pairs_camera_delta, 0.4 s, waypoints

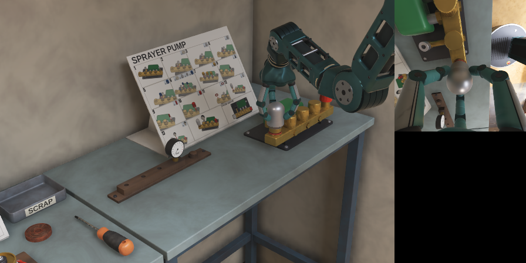R 217 -51 1452, 3 90 43, 10 43 -90, 42, tips 0 -31 152, 24 14 152, -25 14 152. Base. Camera 707, -3 -90 -44

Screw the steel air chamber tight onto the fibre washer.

position x=-1 y=+0 z=+0 rotation rx=+1.7 ry=+47.2 rz=+23.0 grip=-16 thumb thumb_x=+0 thumb_y=+13 thumb_z=-4 index index_x=-16 index_y=-9 index_z=-7 middle middle_x=+16 middle_y=-10 middle_z=-7 | base forward=+0 left=+0 turn_left=+0.0
